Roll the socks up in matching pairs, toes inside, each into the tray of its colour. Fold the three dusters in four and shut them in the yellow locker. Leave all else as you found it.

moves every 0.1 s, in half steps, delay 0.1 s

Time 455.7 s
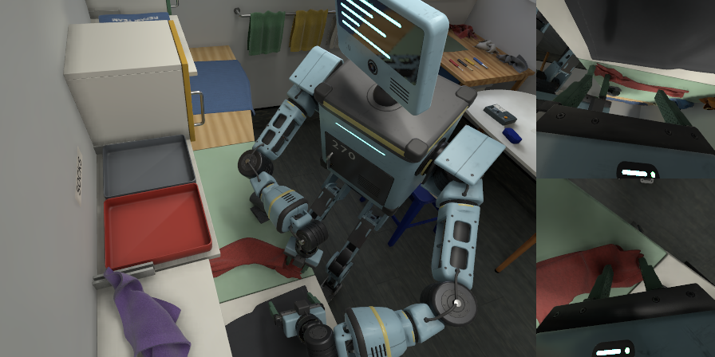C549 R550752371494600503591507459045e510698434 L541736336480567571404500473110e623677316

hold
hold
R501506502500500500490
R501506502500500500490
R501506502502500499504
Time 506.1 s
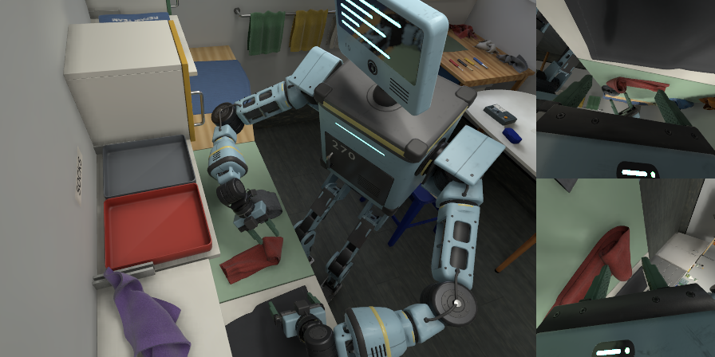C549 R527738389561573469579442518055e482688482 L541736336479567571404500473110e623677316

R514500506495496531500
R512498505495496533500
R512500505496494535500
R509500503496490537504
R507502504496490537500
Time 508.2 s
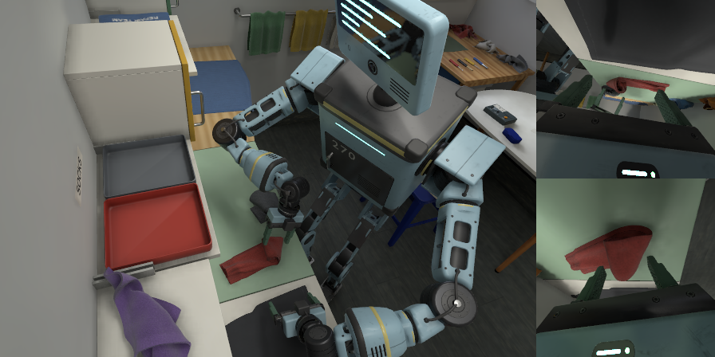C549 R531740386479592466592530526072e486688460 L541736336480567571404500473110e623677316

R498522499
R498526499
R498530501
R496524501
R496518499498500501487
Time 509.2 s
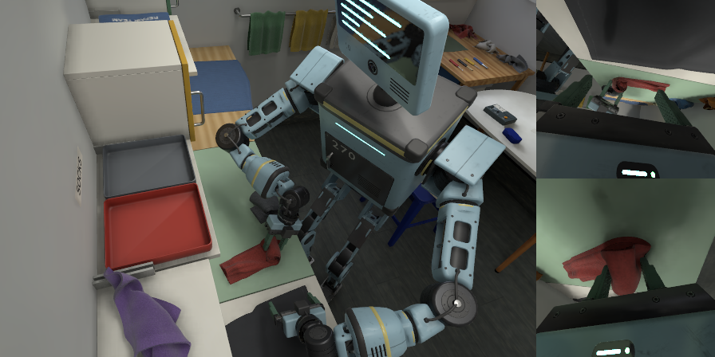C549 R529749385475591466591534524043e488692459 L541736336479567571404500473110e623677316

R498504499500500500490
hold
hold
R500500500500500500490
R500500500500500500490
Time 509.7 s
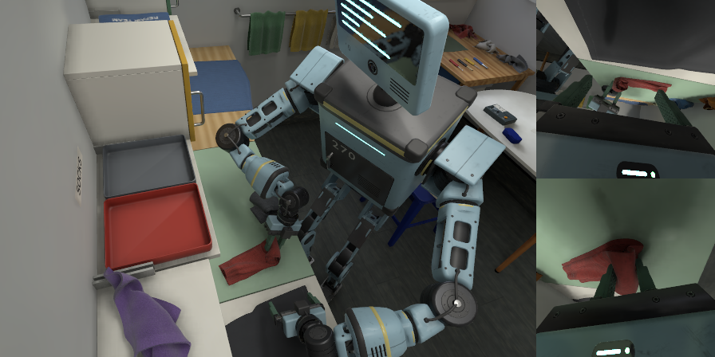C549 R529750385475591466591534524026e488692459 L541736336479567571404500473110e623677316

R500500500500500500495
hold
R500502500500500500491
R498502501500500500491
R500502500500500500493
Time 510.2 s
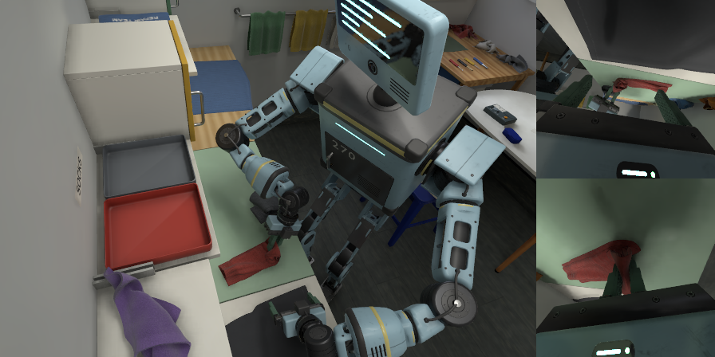C549 R529750385475591466591534524014e488692459 L541736336479567571404500473110e623677316

R500500500500500500493
R500500500500500500494
R500502500500500500494
R502502499499500498494
R510498505501498496500
R519494513503496495500
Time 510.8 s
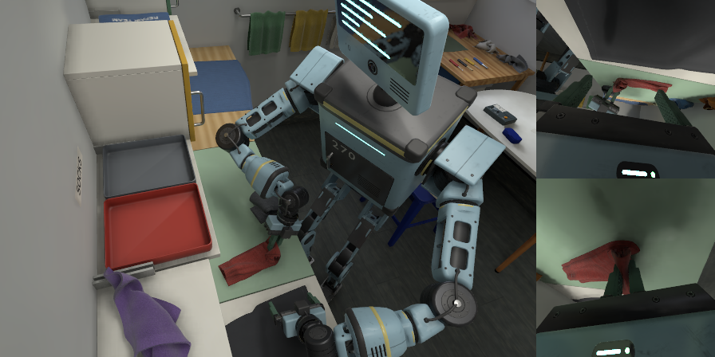C549 R529750385476591466591533524012e488692459 L541736336480567571404500473110e623677316

R528492519502494493500e496496501
R536488523502494493500
R532486522502494493500
R526486517503494491500
R513488509506494484500
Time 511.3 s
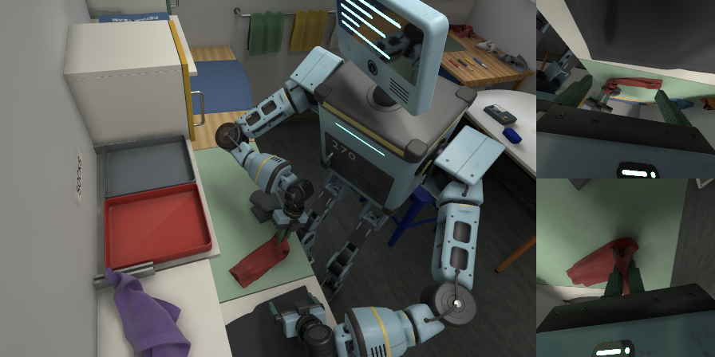C549 R537747390483593467592527530011e488692460 L541736336479567571404500473110e623677316

R505490503506494477500
R500488500505494474500
R498488499505494474500
R495490497507494473500
R493490496507494473500
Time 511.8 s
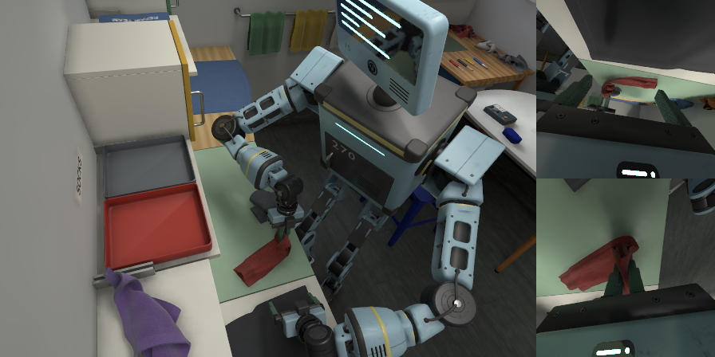C549 R538744391505596472593505536011e484689465 L541736336479567571404500473110e623677316

R493490496505494474500
R493494496507494473500
R493498496509494472500
R493498496512494471500
R493498498515494473500
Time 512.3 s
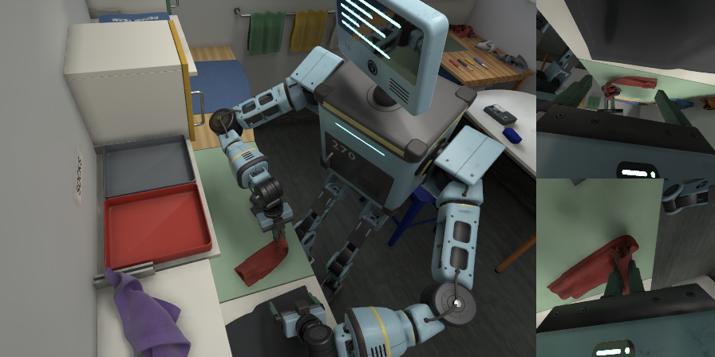C549 R536742390531593480589479540011e482686470 L541736336479567571404500473110e623677316

R492498494513494473500
R490498495512494471500
R490498495514494471500
R492496494514494471500
R489496493515494473500
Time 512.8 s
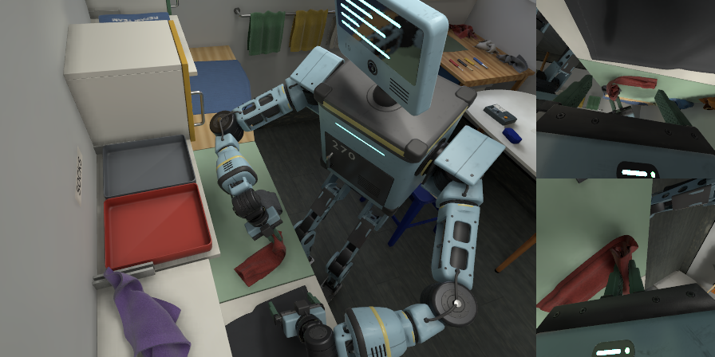C549 R534742389553585493579454541011e483686467 L541736336480567571404500473110e623677316

R490500495517492474500e511502466
R490502495520488475500
R488502495520486477500
R488506495520486477500
R488508493520488477500
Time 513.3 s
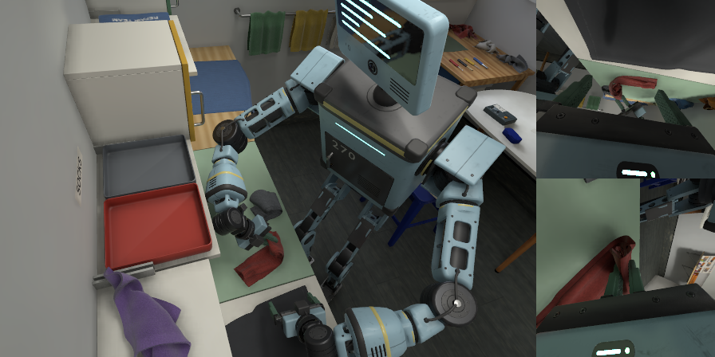C549 R530742387573567514559428536011e487688457 L541736336480567571404500473110e623677316

R488510493522488477500
R488512493521486479500
R488512493519488480500
R493508496512492486500
hold
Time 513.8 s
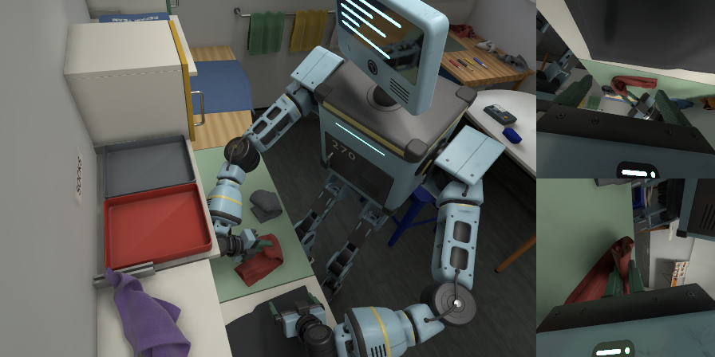C549 R527744385582547534539412527011e498690439 L541736336480567571404500473110e623677316

R498500501
hold
R498500501502500499500
hold
hold
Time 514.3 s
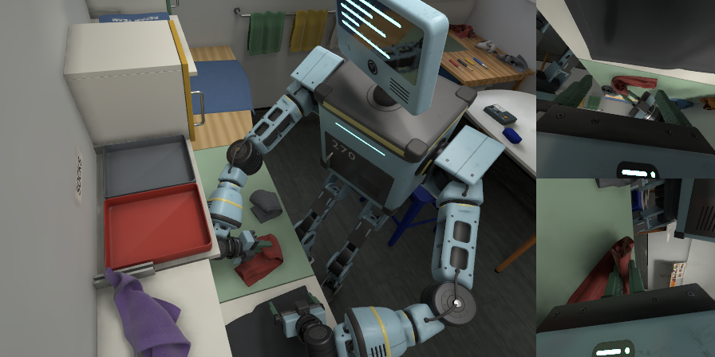C549 R527744385582546535538412526011e500689436 L541736336479567571404500473110e623677316

R500500500
hold
R498502494498500501500
R494506487495500504507
R494506487
R498504494498500501510
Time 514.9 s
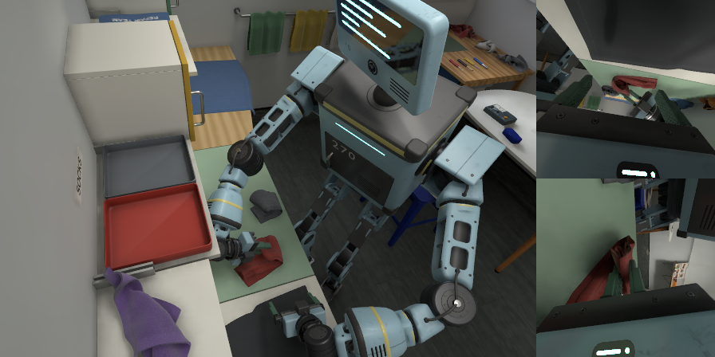C549 R526745384581548534540413528012e501689434 L541736336480567571404500473110e623677316

R500500500498500501506
hold
hold
R500500500500500500509
hold
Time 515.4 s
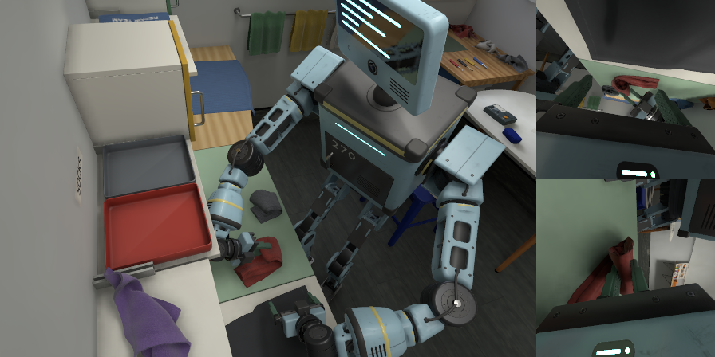C549 R526745383581549533540413529020e501689434 L541736336480567571404500473110e623677316

R500498500500500500506
R493494498498506501500
R483490492494520500505
R476486490491528498500
R472480491489530497505
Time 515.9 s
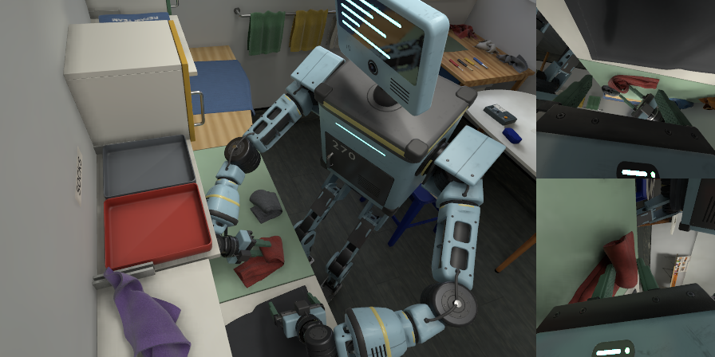C549 R524744382583550524543414528038e498689438 L541736336479567571404500473110e623677316

R479480498486528502500e456498571
R492484509483526511504
R503486518482524516500
R509484522482524516505
R514484521480522516500
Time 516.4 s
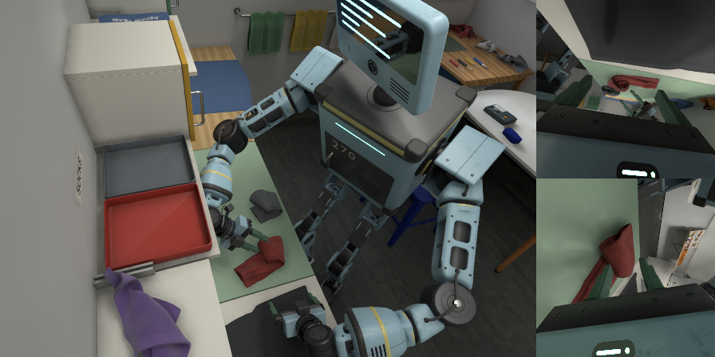C549 R521739384581558495557423528052e487689459 L541736336479567571404500473110e623677316

R516486518480522516503
R517488514483514520500
R516492512487502527504
R515494510488494531500
R515496508490490530503e487478506
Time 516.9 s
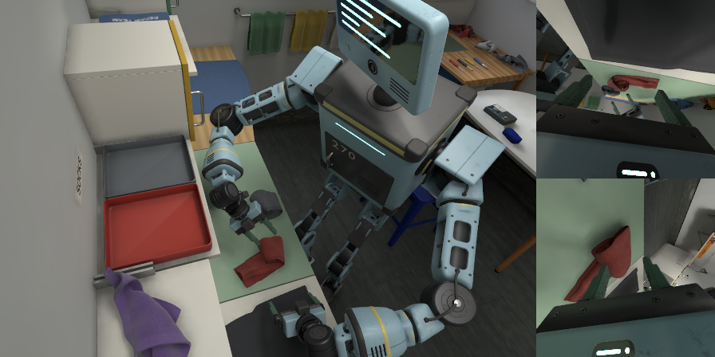C549 R524736388568569476573439531059e482687478 L541736336479567571404500473110e623677316

R512498507490490530500
R511498507491492532500
R510498505491492532500
R510500505492490529504
R507500504493490527500
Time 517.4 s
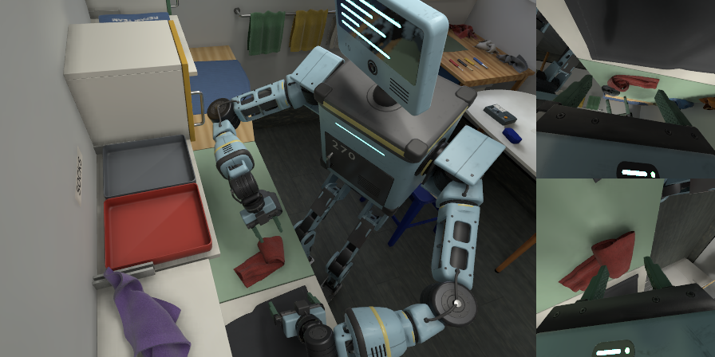C549 R528736390544585472585470543066e479682479 L541736336480567571404500473110e623677316

R506502505495490526500
R506500505493490527500
R505500503493488527504
R504500501493490527500
R502502501493490527500
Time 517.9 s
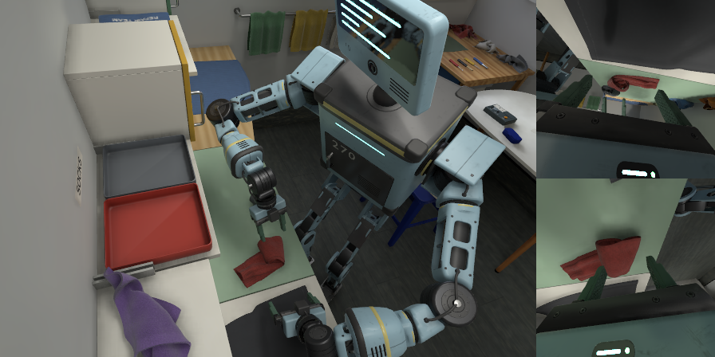C549 R529736391524592470585495553070e479681476 L541736336480567571404500473110e623677316

R502500501496492520500
hold
R500500500501500502500
hold
R500500500500500500503
R502504491500506506500
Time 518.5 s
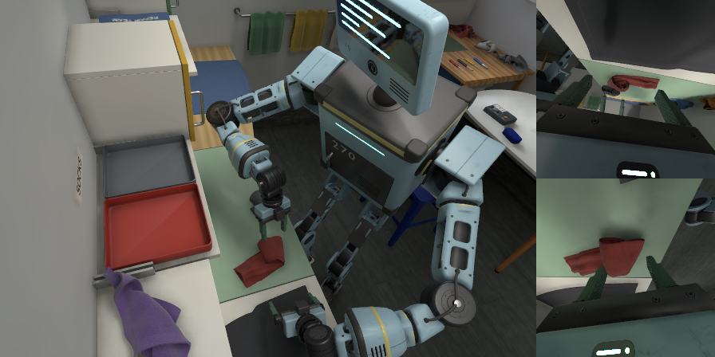C549 R529736391514594468582507556070e479681474 L541736336480567571404500473110e623677316

R506508479497514518504e509508460
R511510474497520524500
R509510472495522526500
R504514480495522526500
R500514487497522524500
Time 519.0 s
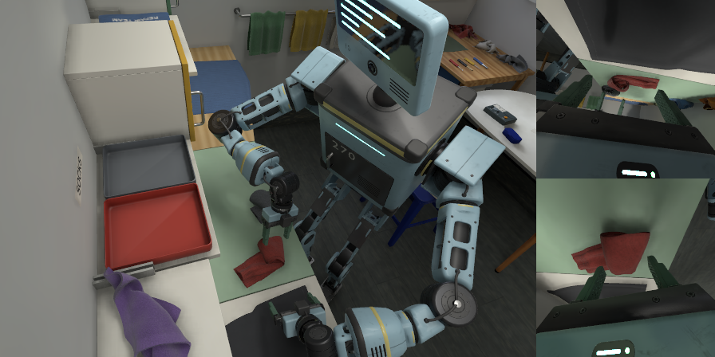C549 R531738386494593465587522544074e482684463 L541736336480567571404500473110e623677316

R498516492497516518500
R499522496498508509503
R498528501
R498532499
R498530499
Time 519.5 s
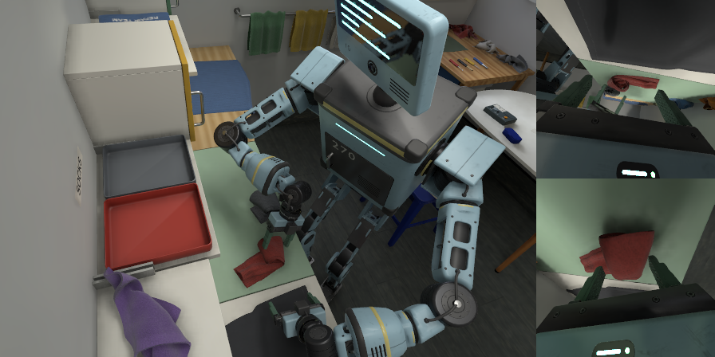C549 R531743384478591464588534533077e487689457 L541736336480567571404500473110e623677316

R498524501500498500485
R498516499
R498510499499500498490
R498506499499500498490
R496504501500500500490
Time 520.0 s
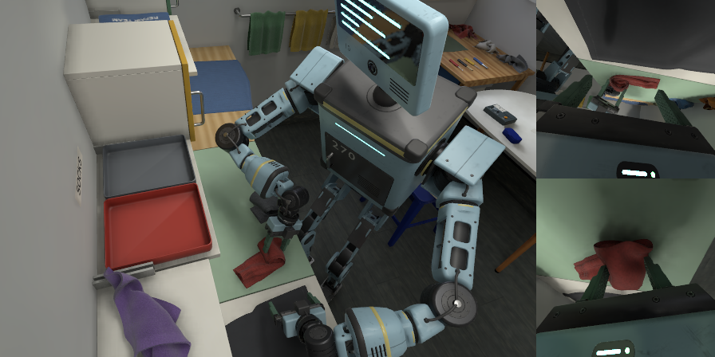C549 R531749383478591464588534533063e488691459 L541736336479567571404500473110e623677316

R496506501501500502490
R498504499500500500490
R498504499500500500490
R498502501500500500490
R500502500500500500490
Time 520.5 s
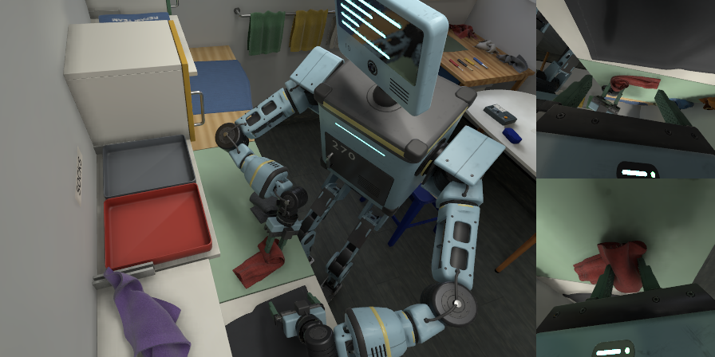C549 R530749383478591464588534533041e488692459 L541736336479567571404500473110e623677316

R500502500500500500490
R500502500500500500490
R500502500500500500495
hold
R500502500500500500490
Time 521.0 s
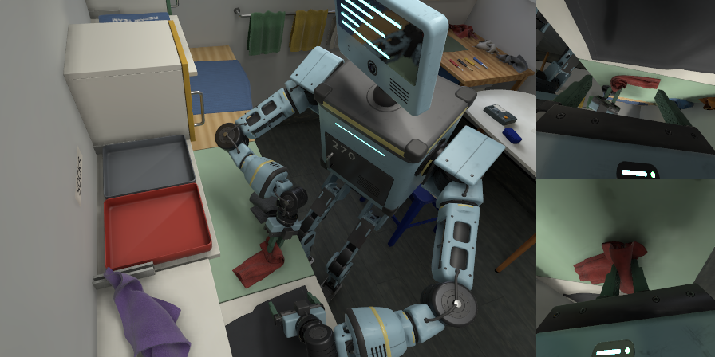C549 R530749383478591464588534533020e488692459 L541736336479567571404500473110e623677316

R502502499500500500490
hold
hold
hold
R500502500502500499490
hold
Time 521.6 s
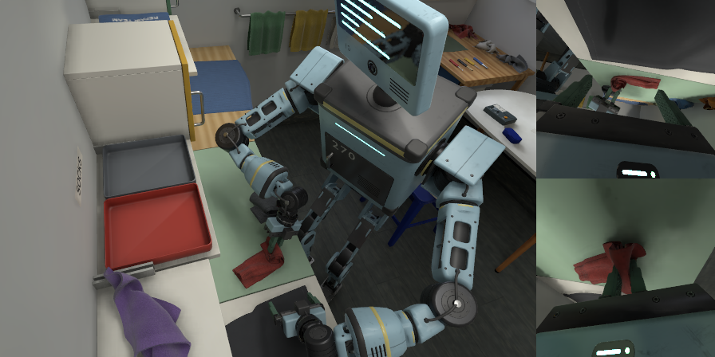C549 R530749383478591464588535533015e488692459 L541736336480567571404500473110e623677316

R500500500500500500493
R500502500499500498493
R500502500499500498493
hold
R508500506501500498500
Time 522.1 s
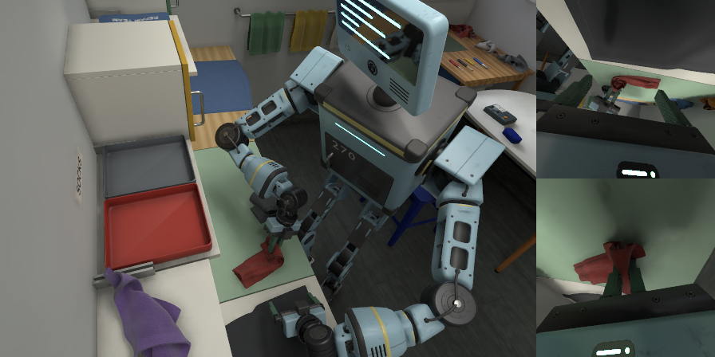C549 R530749383478591464588534533013e488692459 L541736336480567571404500473110e623677316

R519498515503498495500e499496502
R529494527502498493500
R537490535502498493500
R539488534504496493500
R531486526504496493500
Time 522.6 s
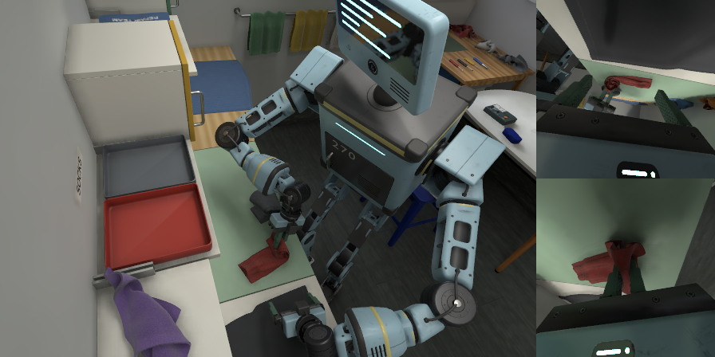C549 R535748388483592465589530535013e488692461 L541736336480567571404500473110e623677316

R520486517505498488500
R509488508507498481500
R500488500507496475500
R497486497507496473500
R494486495507496475500
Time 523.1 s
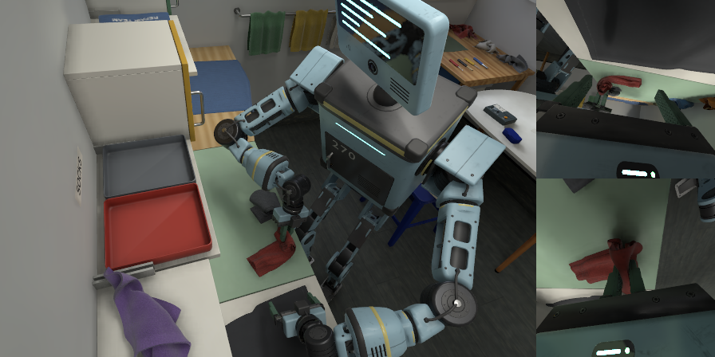C549 R540745392497595470591515539013e486691464 L541736336479567571404500473110e623677316

R493488496507496475500
R493490496507496473500
R491494497507496473500
R491496497509498474500
R491496497510498472500e493488504
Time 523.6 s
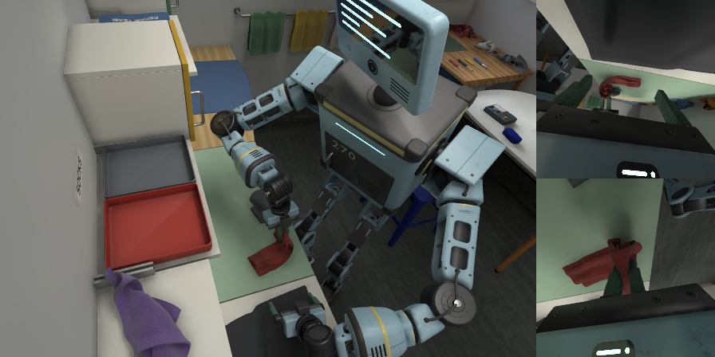C549 R538742391522595477590490543013e483687469 L541736336479567571404500473110e623677316

R490498495512496471500
R489498493512496471500
R490498495512496471500
R490496495512496471500
R489496493512496471500
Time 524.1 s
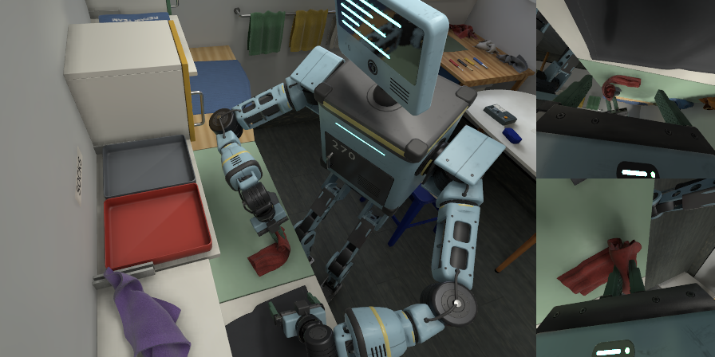C549 R535741390547588488582462543012e482686469 L541736336479567571404500473110e623677316

R489496491512498471500
R487498491515496473500
R487500491518490476500
R489504491520488477500
R488506489522488477500
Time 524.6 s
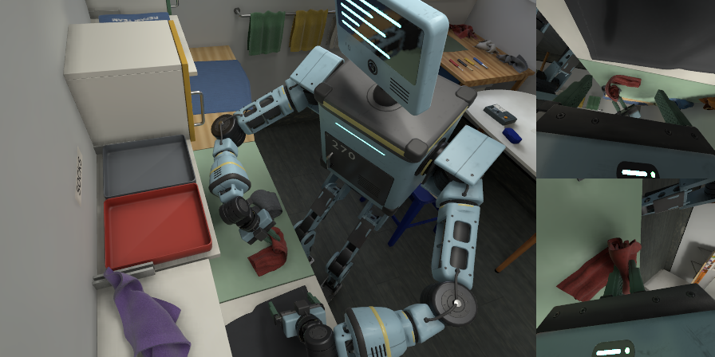C549 R532740388568573503567437539012e485688463 L541736336480567571404500473110e623677316

R488510487522488477500
R487512485521488479500
R487514485519488480500
R488512487518488482500
R490512488516490485500
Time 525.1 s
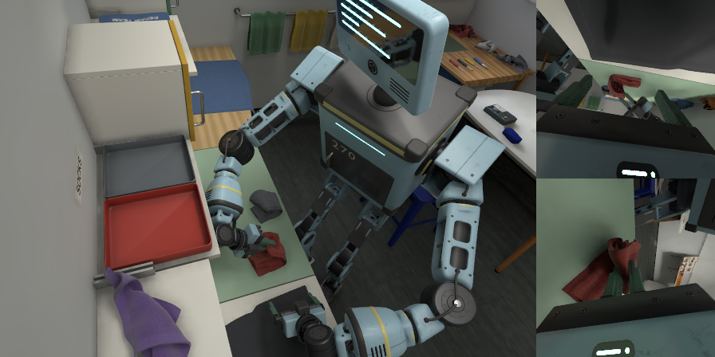C549 R529742385579556523549419532012e494690445 L541736336480567571404500473110e623677316

R494508493510496491500
R499502498
hold
hold
R500500500502500499500
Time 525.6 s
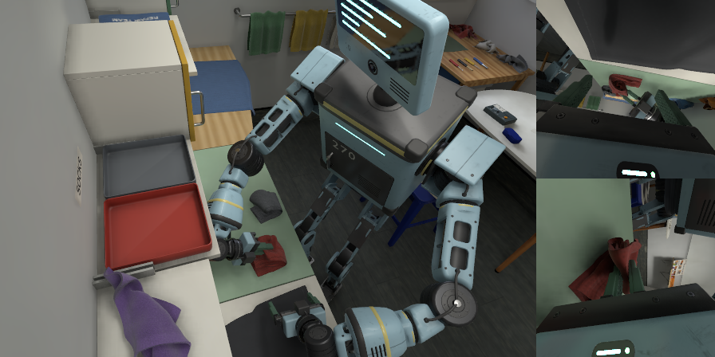C549 R528744383583546532539412527012e501690435 L541736336480567571404500473110e623677316

R500500500
R500502500500498500500
R500506500497496503500
R500506500497498505507
hold
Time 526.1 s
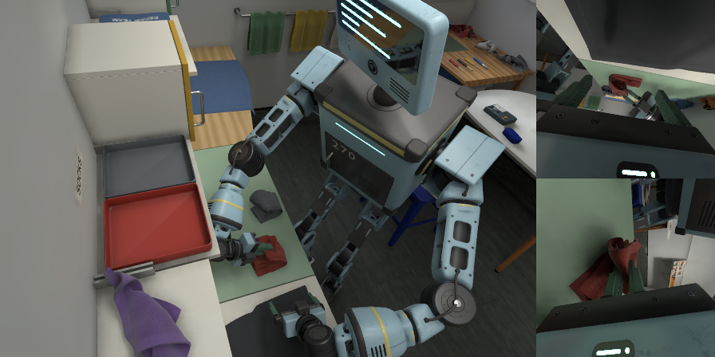C549 R528745383582547533539412528012e502689434 L541736336480567571404500473110e623677316

R498500501500500500510
R500500500500500500507
hold
hold
R500498500500498500510
hold
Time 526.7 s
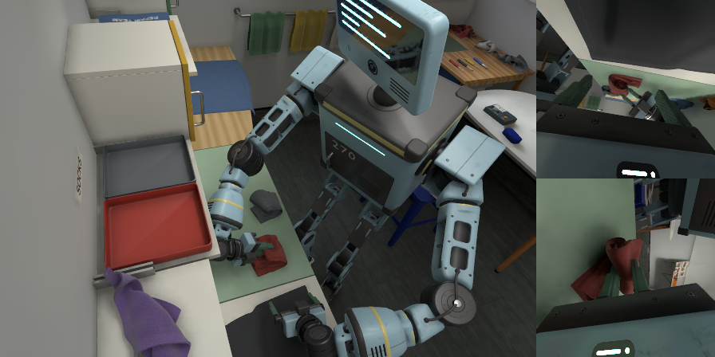C549 R528745383581549532541413528020e501689435 L541736336480567571404500473110e623677316

R495494497498508499515
R485490490493520498500
R475486487489528499505e462500549
R475482487487532500500e459500558
R481482493487530504505e458502571
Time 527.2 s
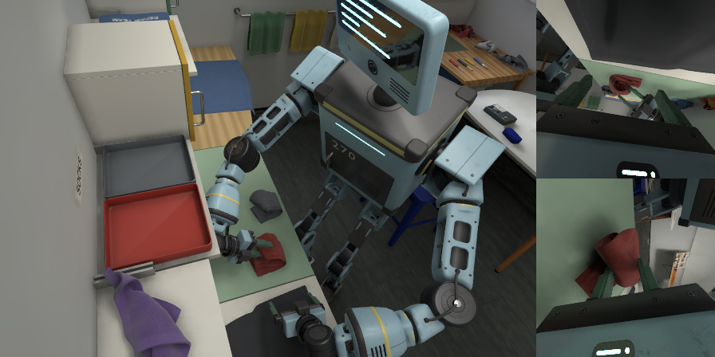C549 R525743381585549520543414527040e496690441 L541736336480567571404500473110e623677316

R493482504484526511500e460502583
R502484514482524516505e461502593
R508482521482522516500e465496594
R515484523482522516505
R516484518482522518500
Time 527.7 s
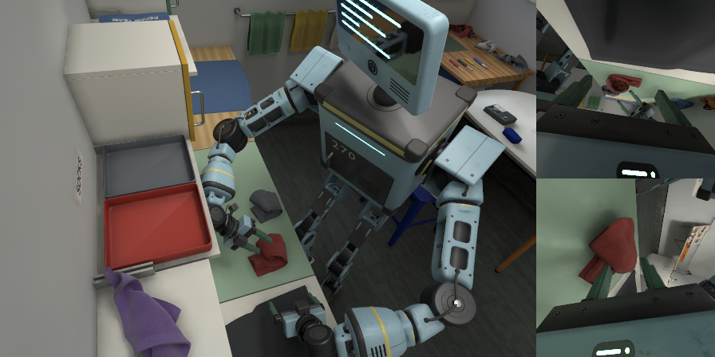C549 R523739382581558493557423527050e485689463 L541736336479567571404500473110e623677316

R517488514483514520505
R515490510487502525500
R513494509490494530505
R513496509491492532500
R511498509491490532505
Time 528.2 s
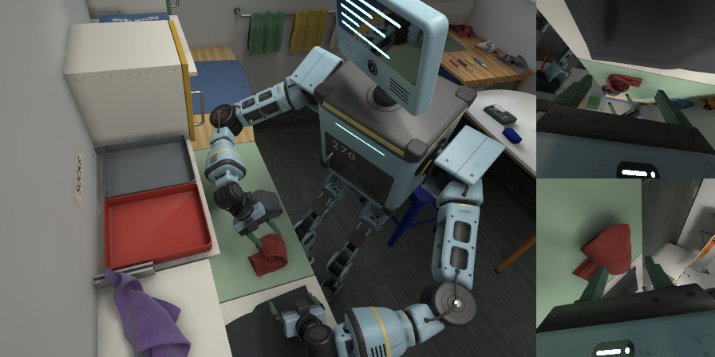C549 R527735386566571475575441531065e481686477 L541736336479567571404500473110e623677316

R511498507491490532500
R507500504493492531500
R507500504494492529500
R506500505493490527505
R506500505493490527500
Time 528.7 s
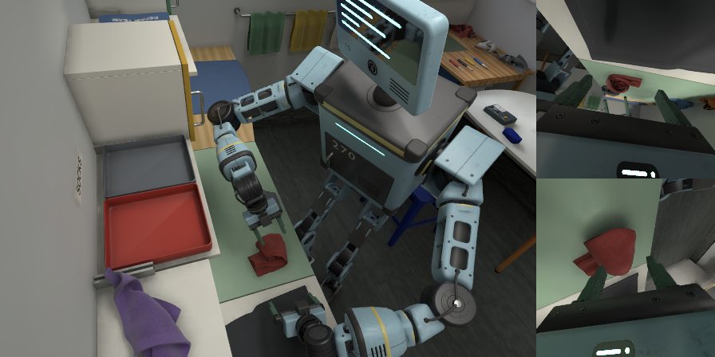C549 R529735388544585472586469541070e479682476 L541736336480567571404500473110e623677316

R505500503493490527500
R504500501493490527500e497488482
R502500501496492528505
R500500500496492528500
R500502500496492520500
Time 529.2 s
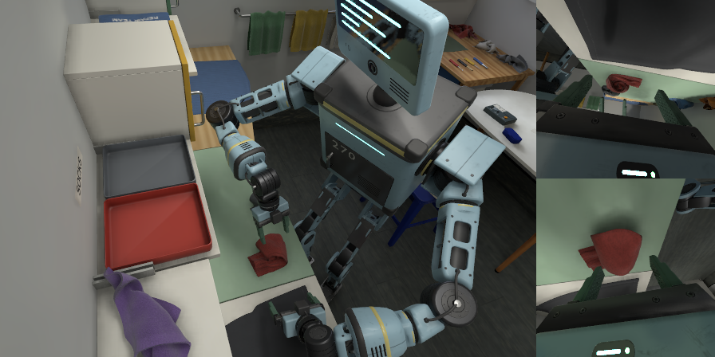C549 R530735388521593469586497551080e479680472 L541736336479567571404500473110e623677316

R500500500497496509500
hold
hold
hold
R503504491501508510503
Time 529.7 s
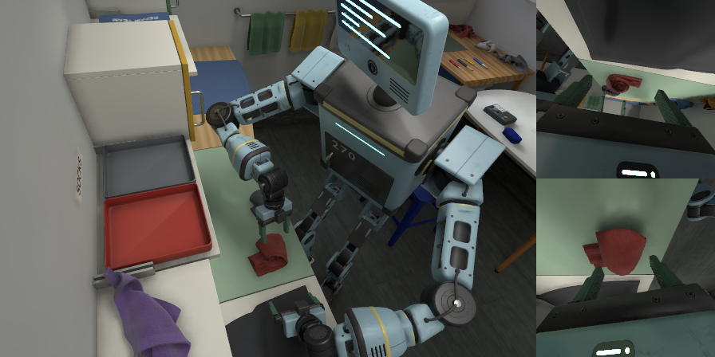C549 R530735388513594468584507554080e479680471 L541736336480567571404500473110e623677316

R507506481499514519506
R510508478496516522500
R508510483497516524504
R503512489499516523500
R497514490498516521500
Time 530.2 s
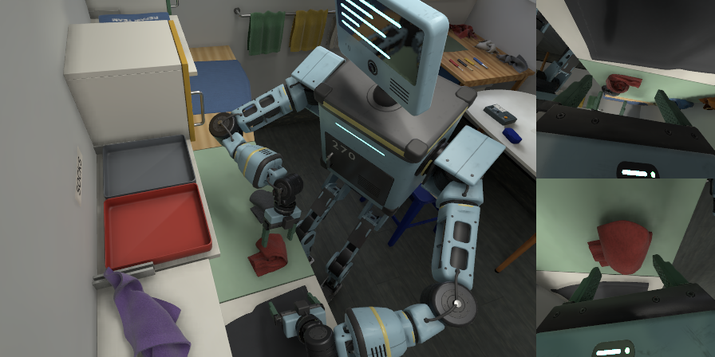C549 R532736384494594466588521543090e483683461 L541736336480567571404500473110e623677316

R498520494498510513500
R499526498
R498534501
R496538501
R498534501
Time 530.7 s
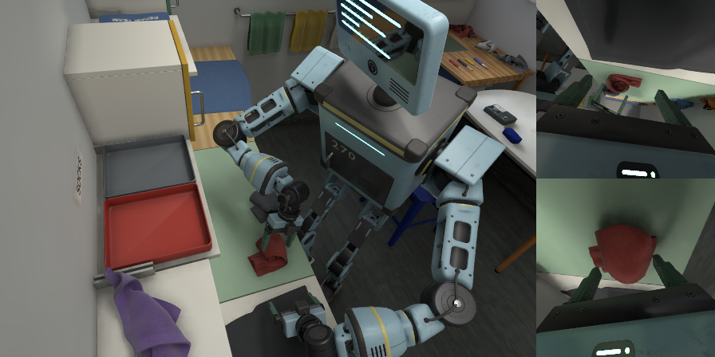C549 R532744383482592465588531536090e486688457 L541736336480567571404500473110e623677316

R498526499500500500482
R499516498
R498508499500500500490
R498504501500500500490
R498502501500500500490
